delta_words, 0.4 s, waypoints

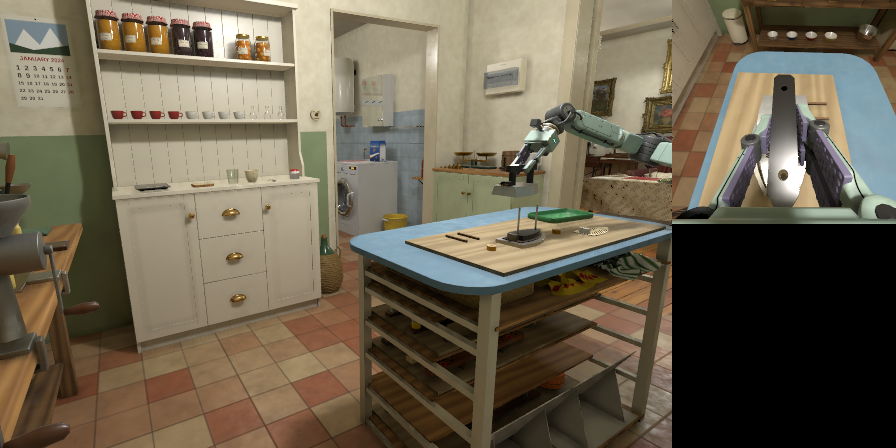R 592 104 1238, -65 65 -40, -52 0 85, 26. Base. Camera 1129, -1 22 98, 100 3 0

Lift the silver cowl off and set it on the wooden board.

R left 16 down 40 away 78 tipaway 0 close 25 B500500500
